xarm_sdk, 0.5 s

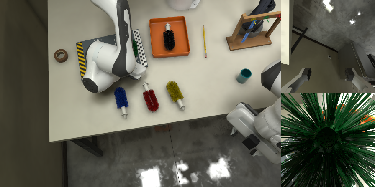R 487 -292 54, -83 -14 -54, -16 99 0, 17. L 516 263 170, 40 -9 -91, 10 99 -5, 70. Camera 826 150 1013, -23 -29 -93, -68 73 -6
right.set_servo_cartesian([487.4, -292.2, 53.7, -179.7, -57.4, -170.8])
right.set_gripper_position(183)
left.set_servo_cartesian([515.8, 263.3, 169.8, -176.7, 24.1, 175.9])
left.set_gripper_position(745)

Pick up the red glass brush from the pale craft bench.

right.set_servo_cartesian([486.2, -301.1, 54.3, -180.2, -57.7, -205.8])
right.set_gripper_position(154)
left.set_servo_cartesian([515.9, 263.4, 169.9, -176.7, 24.1, 175.9])
